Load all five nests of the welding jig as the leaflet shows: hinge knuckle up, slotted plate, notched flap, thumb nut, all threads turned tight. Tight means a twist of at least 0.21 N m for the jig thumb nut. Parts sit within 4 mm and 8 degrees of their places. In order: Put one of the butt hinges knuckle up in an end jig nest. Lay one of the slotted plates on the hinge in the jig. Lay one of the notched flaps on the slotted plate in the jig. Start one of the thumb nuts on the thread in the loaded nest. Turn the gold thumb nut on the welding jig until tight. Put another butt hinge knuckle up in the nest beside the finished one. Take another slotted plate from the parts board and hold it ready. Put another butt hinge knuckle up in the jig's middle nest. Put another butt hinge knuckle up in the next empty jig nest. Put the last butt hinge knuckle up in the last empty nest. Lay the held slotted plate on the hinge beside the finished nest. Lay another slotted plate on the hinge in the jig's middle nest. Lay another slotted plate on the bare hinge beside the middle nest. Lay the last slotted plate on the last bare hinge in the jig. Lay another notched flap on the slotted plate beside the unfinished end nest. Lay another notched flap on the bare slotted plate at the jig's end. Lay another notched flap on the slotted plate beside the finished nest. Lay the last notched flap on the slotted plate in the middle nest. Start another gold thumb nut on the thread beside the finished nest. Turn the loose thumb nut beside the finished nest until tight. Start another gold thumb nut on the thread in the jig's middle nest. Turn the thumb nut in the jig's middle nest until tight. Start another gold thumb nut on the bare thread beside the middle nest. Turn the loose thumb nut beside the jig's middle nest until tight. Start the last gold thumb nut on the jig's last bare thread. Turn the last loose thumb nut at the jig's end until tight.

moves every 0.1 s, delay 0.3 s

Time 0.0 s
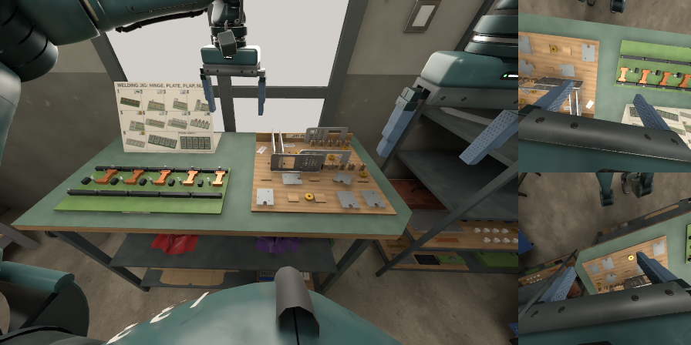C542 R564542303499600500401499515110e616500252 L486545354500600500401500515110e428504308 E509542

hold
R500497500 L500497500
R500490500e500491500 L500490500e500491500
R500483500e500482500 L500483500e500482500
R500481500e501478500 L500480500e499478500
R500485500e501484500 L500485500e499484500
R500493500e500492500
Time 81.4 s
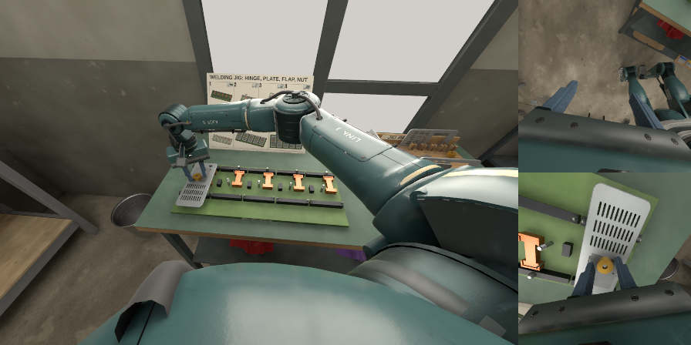C546 R448612352501600500409500458036e518545329 L395573258500600500600500508094e372532188 E475546

R500500500500500500477
hold
hold
hold
R500500500500514500500
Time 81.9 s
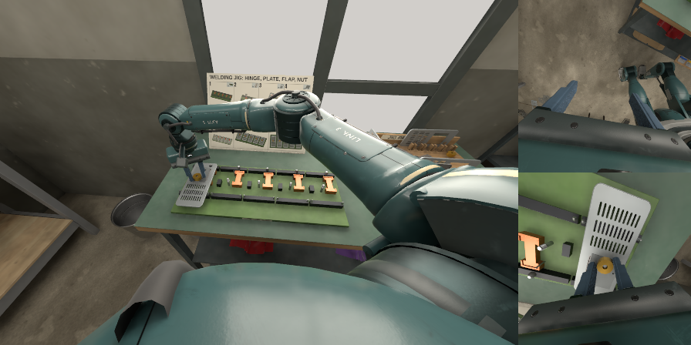C546 R448612352501600500409500458026e518546329 L395573258500600500600500508094e372532188 E475546

R500500500500537500500
R500500500500555500500
R500500500500561500500e500496500
R500500500500562500500
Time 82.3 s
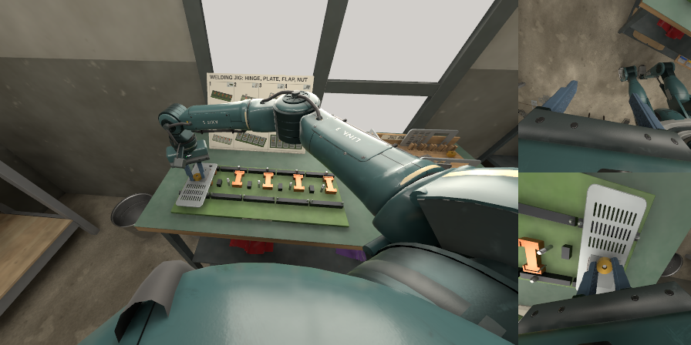C546 R448612352500600500402500481025e518545329 L395573258500600500600500508094e372532188 E475546

R500500500500562500500
R500500500500562500500
R500500500500562500500
R500500500500562500500
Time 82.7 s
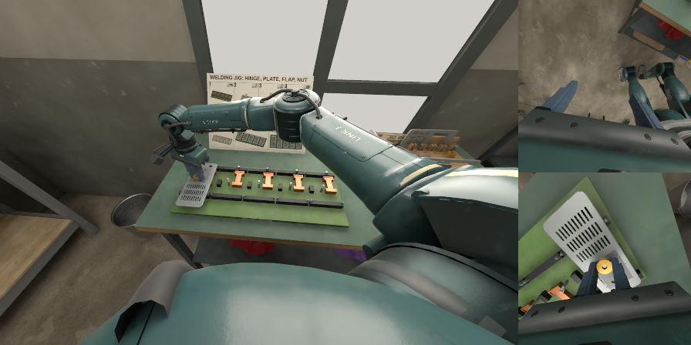C546 R448612352500600500423500564025e518545329 L395573258500600500600500508094e372532188 E475546

R500500500500562500500
R500500500500562500500
R500500500499562500500
R500500500499562500500e498497500
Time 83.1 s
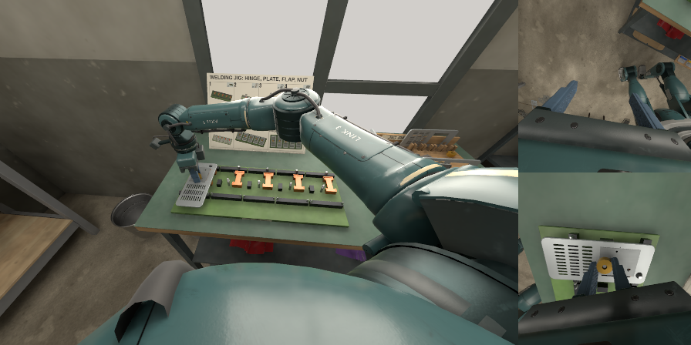C546 R448612352501600500501500600025e518544329 L395573258500600500600500508094e372532188 E475546

R500500500500562500500
R500501500500562500500
R500501500500562500500
R500501500500561500500
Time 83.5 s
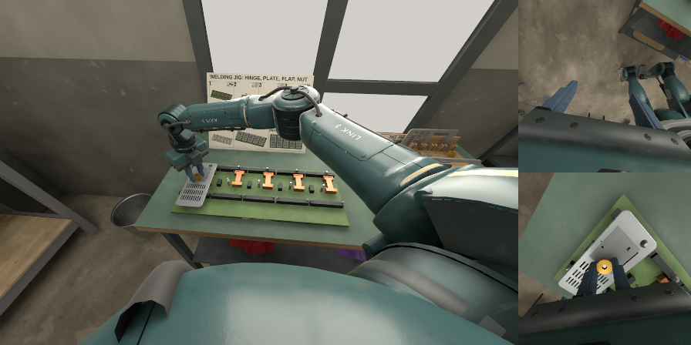C546 R448611352501600500579500562025e518542329 L395572258500600500600500508094e372532188 E475546

R500501500500562500500
R500501500500562500500
R501501500500562500500
R501501500500557500500
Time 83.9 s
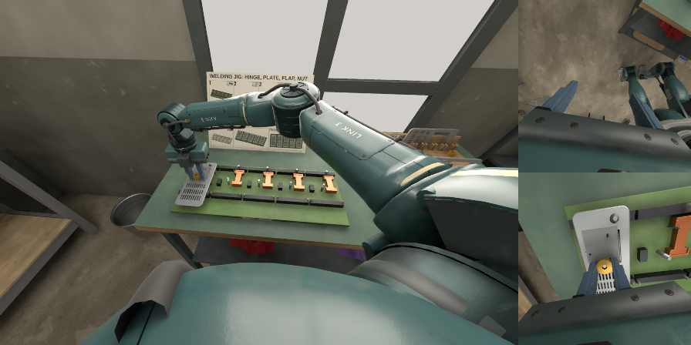C546 R448611352501600500597499478025e517541329 L395572258500600500600500508094e372532188 E475546

R501501500500548500500
R500501500500538500500
R500501500500529500500
R501501500500520500500
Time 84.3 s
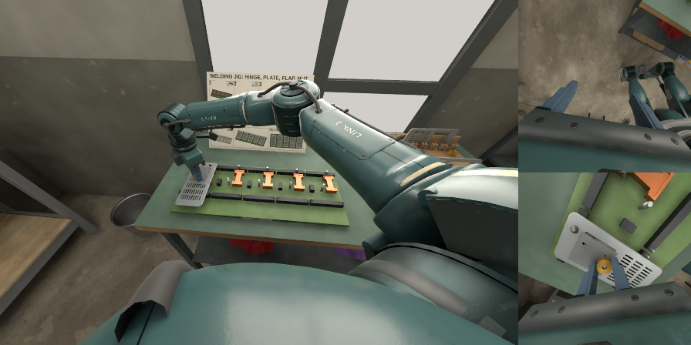C546 R448611352501600500552500414025e517541329 L395572258500600500600500508094e372532188 E475546

hold
hold
hold
R501501500500501500512
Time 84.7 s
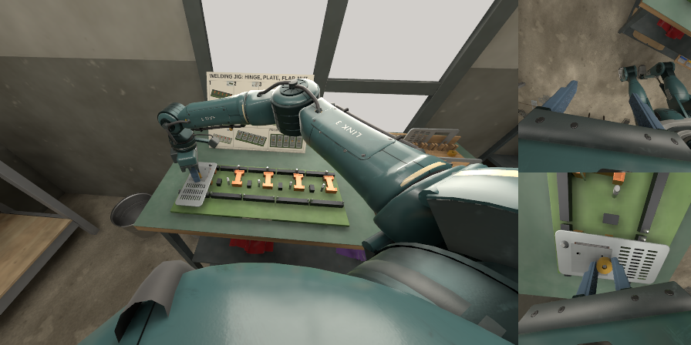C546 R448611352500600500525500403025e517540329 L395572258500600500600500508094e372532188 E475546

hold
hold
hold
hold
hold
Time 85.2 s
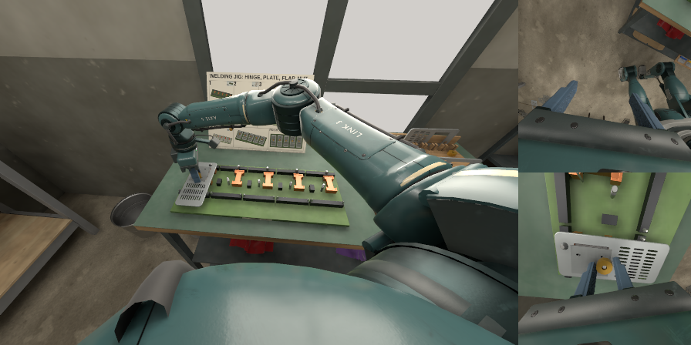C546 R449611352500600500524500403037e517540329 L395572258500600500600500508094e372532188 E475546

R499487501
R499475501e500484500
R500469500e502479500
R501473500e502483500
R501483500
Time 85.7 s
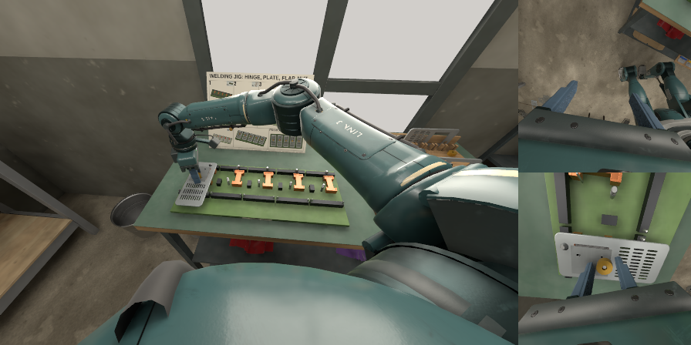C546 R448608352500600500524500403037e518537329 L395572258500600500600500508094e372532188 E475546

hold
hold
hold
hold
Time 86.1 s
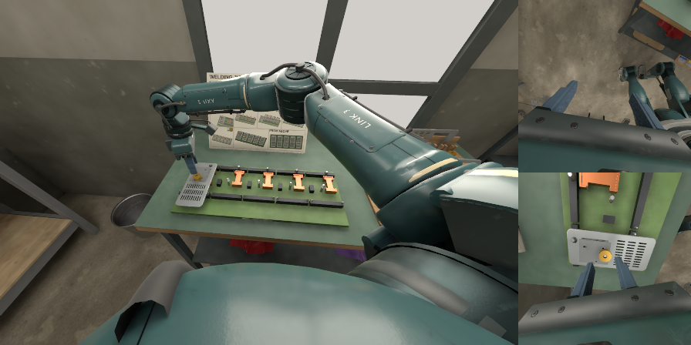C546 R449599352500600500524500403037e519533329 L395572258500600500600500508094e372532188 E475546

hold
R499501500
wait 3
B499498501
B496494504
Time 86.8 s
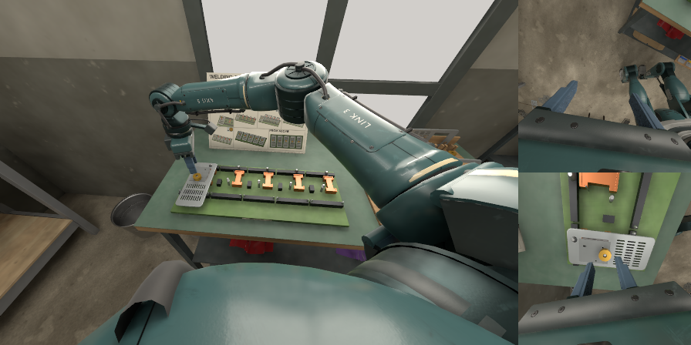C546 R448600352500600500524500403037e518534329 L395572258500600500600500508094e372532188 E475546

B491489510
R501499499 B486482515
B482476519
B479471523
B477468527
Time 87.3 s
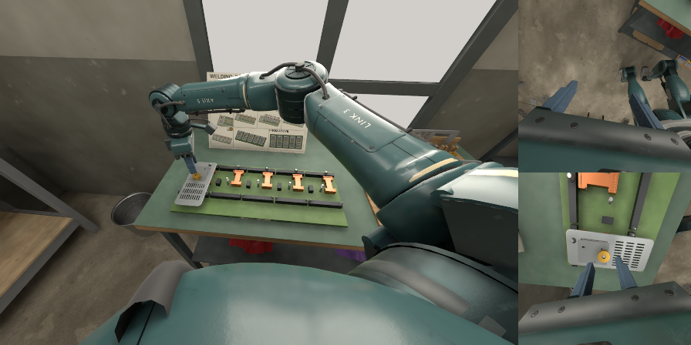C546 R448600352500600500524500403037e519533329 L395572258500600500600500508094e373532186 E475546

B475465529
B473463530
B473462531
B473463531
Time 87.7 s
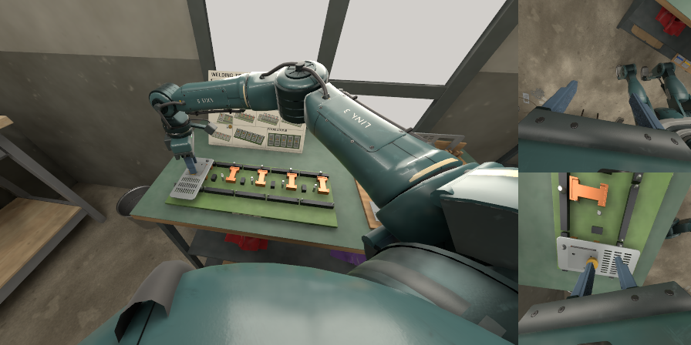C546 R448600352500600500524500403037e519533329 L395572258500600500600500508094e374532186 E475546

B475465529
B476467527
B479471524
B482475521
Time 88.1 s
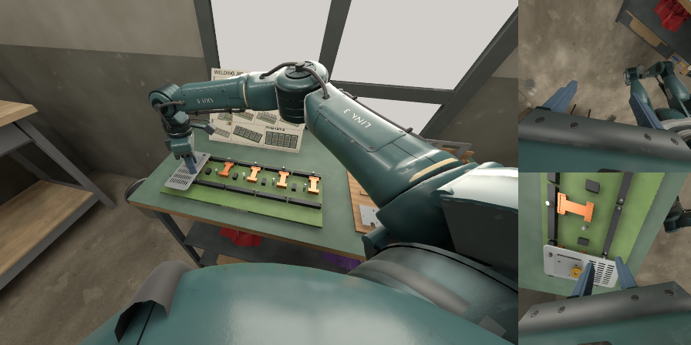C546 R448599352500600500524500403037e519533329 L395572258500600500600500508094e374532186 E475546

B486481516
B490486511
B494493506
hold
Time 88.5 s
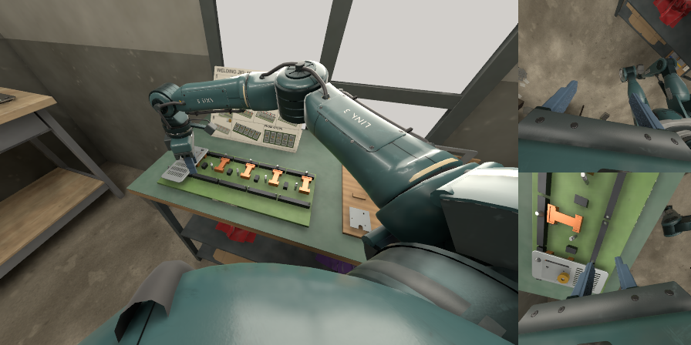C546 R448599352500600500524500403037e519533329 L395572258500600500600500509094e373532187 E475546

hold
hold
hold
hold
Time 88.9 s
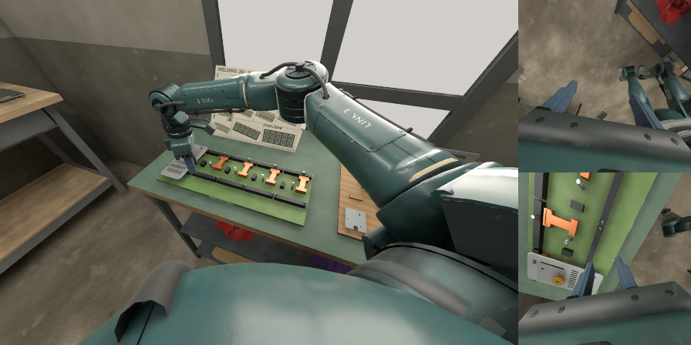C546 R448599352500600500524500403037e518533329 L395572258500600500600500509094e371532188 E475546

hold
R515500500500500500497
R532499501500501500500
R547498502500502500500
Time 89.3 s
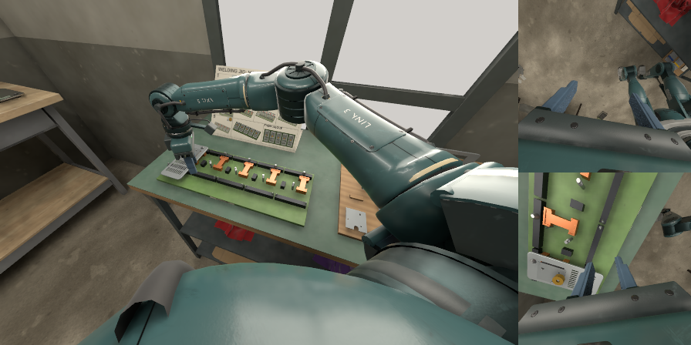C546 R448599352500600500524500403037e518533329 L395572258500600500600500508094e372532188 E475546

R555498501
R559498501499502500500
R560499502
R560499502500502500500
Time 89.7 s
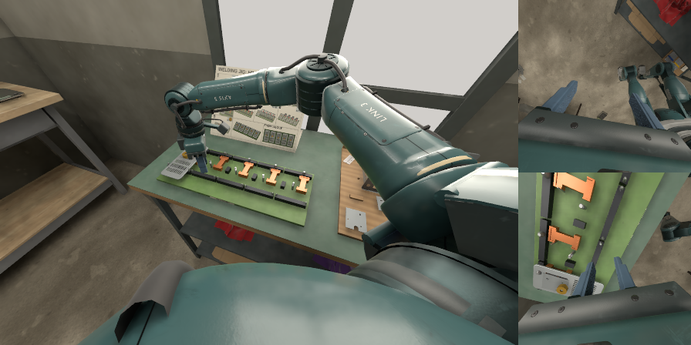C546 R462599352500600501523501403034e536530334 L395572258500600500600500508094e372532188 E475546

R560498502500502499500
R560498502500502499500
R560498502
R560499502499502500500e553500482
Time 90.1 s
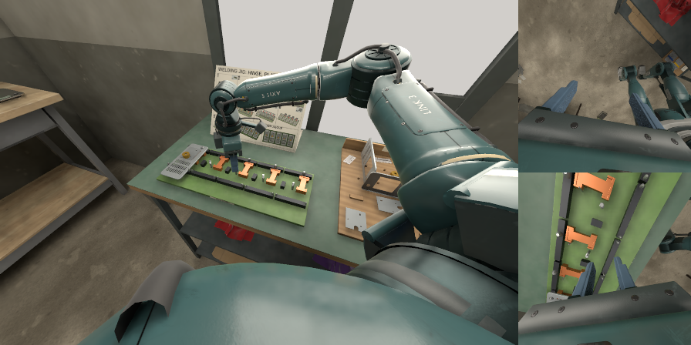C546 R487599352499600501520501402034e561528334 L395572258500600500600500508094e372532188 E475546

R560498502
R560498501500502499500
R560498501500502499500
R559498502500502499500
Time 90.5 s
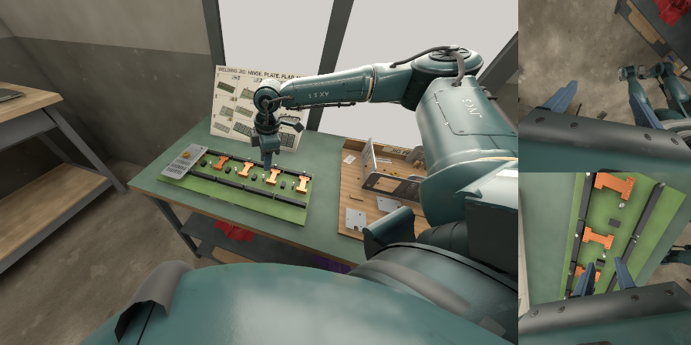C546 R512598352499600500518500402034e584529327 L395572258500600500600500508094e372532188 E475546

R559499503500502499500
R560499502500502499500
R560498502500502499500
R560498502500502499500
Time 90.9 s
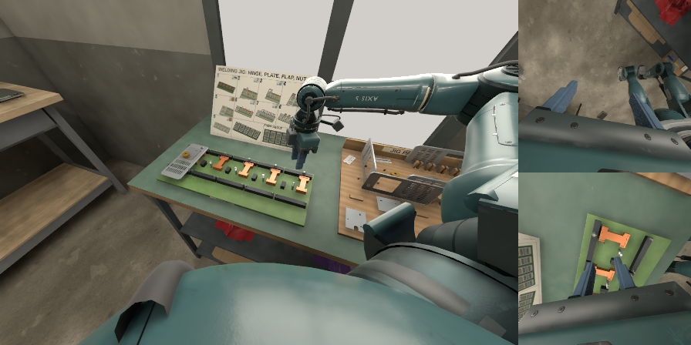C546 R537597353500600500515500401034e603534314 L395572258500600500600500508094e372532188 E475546

R559498502500502500500
R560498502500502500500
R560498502500502499500
R560498502500502499500e512514471
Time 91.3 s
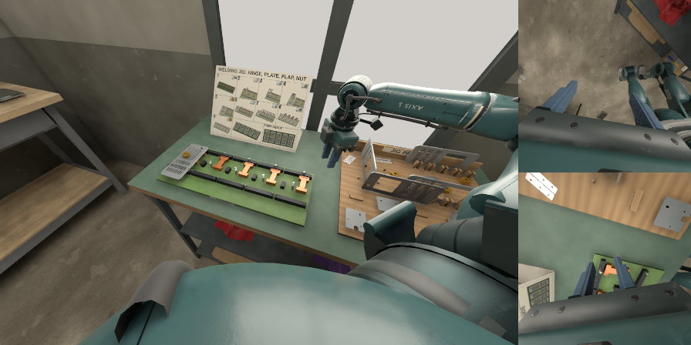C546 R562597353500600500513500401034e616540298 L395572258500600500600500509094e372532188 E475546

R559498502500502499500e509515476
R559498502500502499500
R560498502500502499500
R560499502500502499500
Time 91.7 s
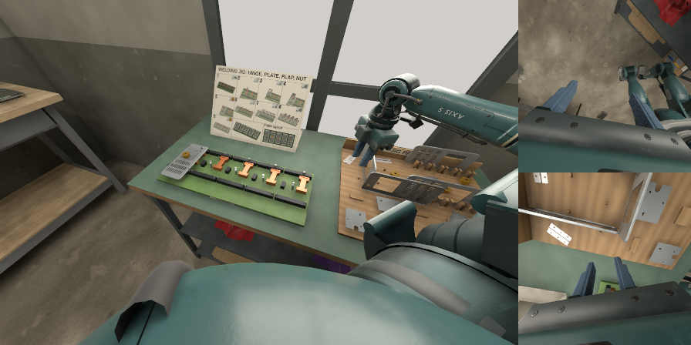C546 R587596353499600500510500400034e622546286 L395572258500600500600500508094e372532188 E475546

R560498502500502499500
R560498502
R560498502501502499500e500501500
R560500502e499500505
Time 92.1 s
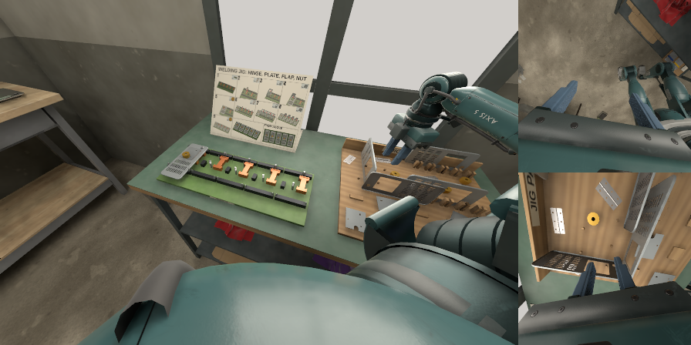C546 R612595353499600500507500400034e623548280 L395572258500600500600500508094e372532188 E475546

R558503503500502499500e497496510
R551512502500502499500e497493513
R541521502e496495514
R528529502500501499500
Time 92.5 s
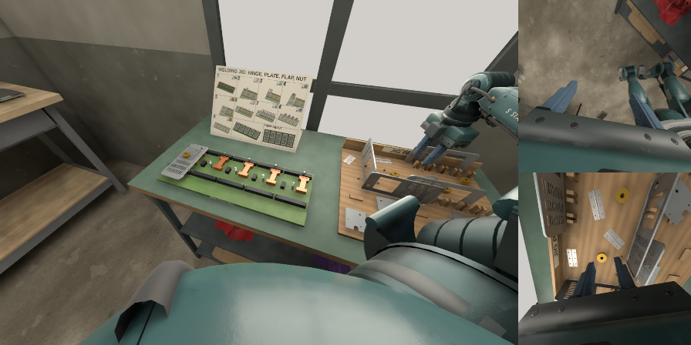C546 R637595354499600500505500400034e623548282 L395572258500600500600500508094e372532188 E475546

R516532503
R508530502
R503524501
R501513501
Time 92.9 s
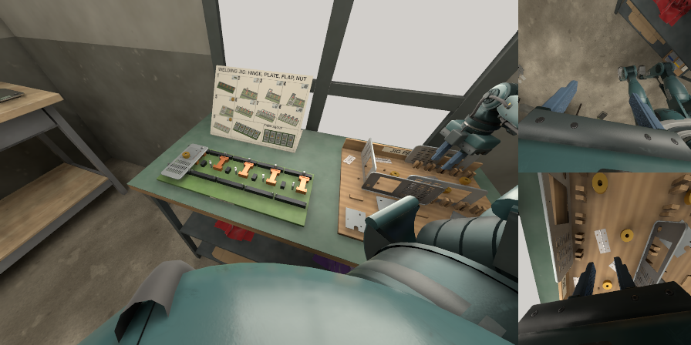C546 R652605354499600500503500400034e621546287 L395572258500600500600500508094e372532188 E475546

hold
hold
R499500500
hold
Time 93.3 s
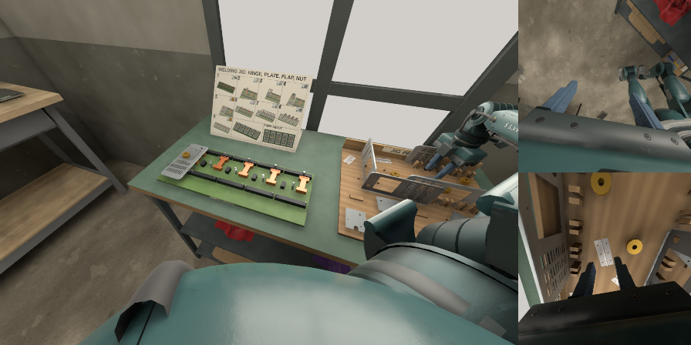C546 R654613354500600500503500400034e621545289 L395572258500600500600500508094e372532188 E475546

hold
R500509498
R500517496
R500518497
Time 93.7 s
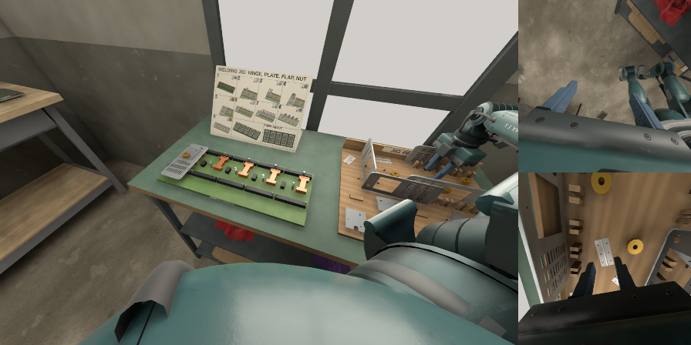C546 R654613354500600500503500400034e621545288 L395572258500600500600500508094e372532188 E475546

R500512499
R500507500
R499505500
R499503500
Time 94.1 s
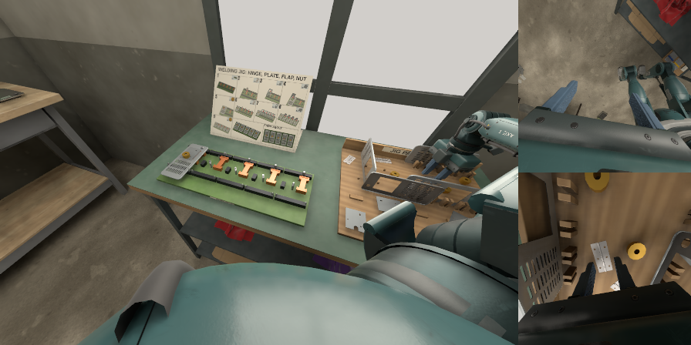C546 R654619353500600500503500400034e620545289 L395572258500600500600500508094e372532188 E475546

R499503500
hold
R499503500500499501486
hold
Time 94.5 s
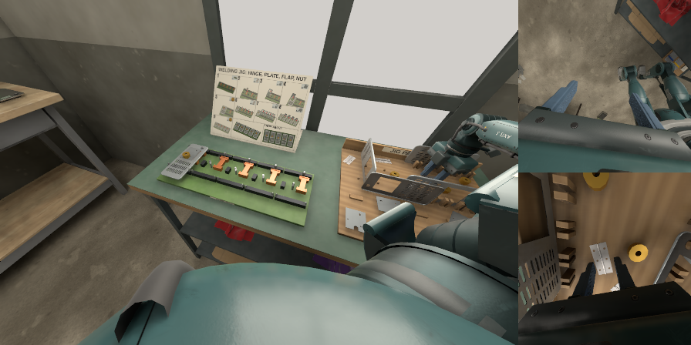C546 R654620353500600500503500400034e620545290 L395572258500600500600500508094e372532188 E475546

hold
R500503501
hold
R500503501500500500493
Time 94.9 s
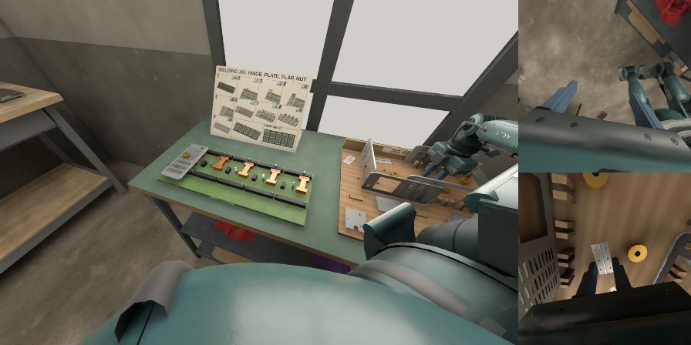C546 R654620353499600500504500400026e620545290 L395573258500600500600500508094e372532188 E475546

R500503501500500500504
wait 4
R500490501
R499475502
R496460501
R490453500
R479454501500498499500
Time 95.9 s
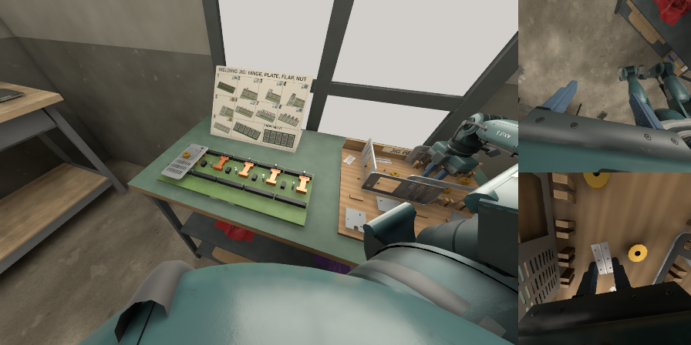C546 R654618353499600500504500400026e621545288 L395572258500600500600500508094e371532188 E475546

R467461503500495499500
R454473504499491499500
R445485505499489500500
R440495505499488500500
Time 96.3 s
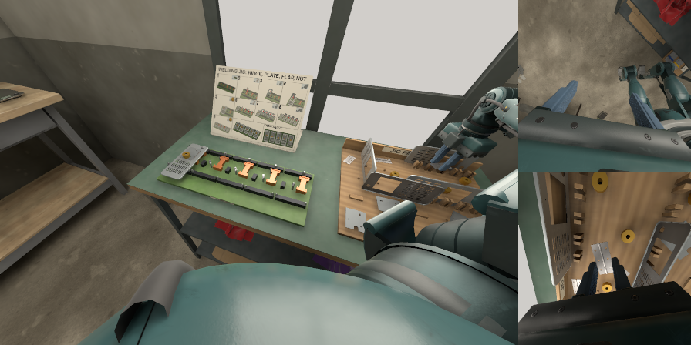C546 R648599354500600500506500400026e623546283 L395572258500600500600500508094e372532188 E475546

R438501505499488501500
R438504505498489501500
R438505505498489500500
R438505506499489500500
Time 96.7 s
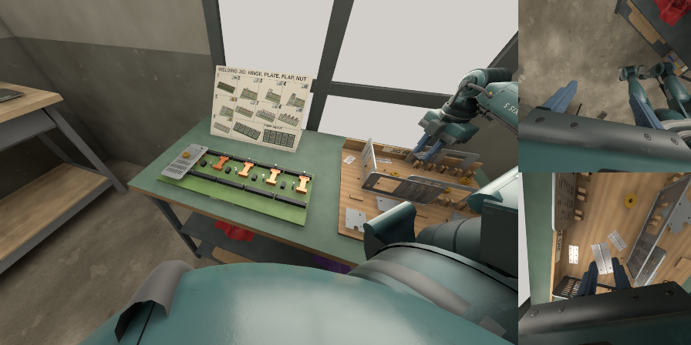C546 R625594356501600499521499402026e623545283 L395572258500600500600500508094e372532188 E475546

R438505505499489501500
R438504505499489501500
R439504505499489500500
R439504505499489500500
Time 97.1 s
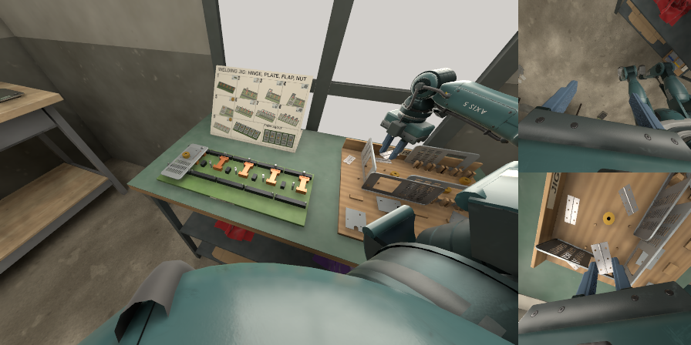C546 R600595359502600498536497407026e620542290 L395572258500600500600500508094e372532188 E475546

R439504505499489500500
R439504505499489501500e475490534 Le500501500
R439504505499489501500
R440503506499489500500
